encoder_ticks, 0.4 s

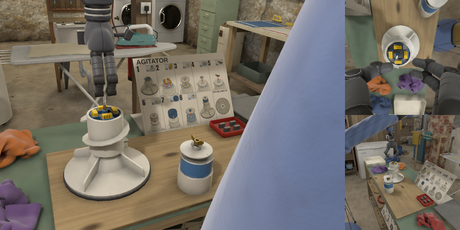R joints 124 28 -116 109 -71 24 7, 720 -97 288, 1 0 -100, -95 30 -1, 41, tips 0 -33 160, 15 32 162, -15 31 162. Torso joints 670. Camera 64 217 576, 68 -58 -44, -63 -77 5
3455,2366,730,3293,1236,2319,2124,41,0,-33,160,15,32,162,-15,31,162,670

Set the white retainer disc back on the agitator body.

3497,2485,705,3444,1237,2293,1991,104,0,-64,176,15,62,178,-15,62,178,670
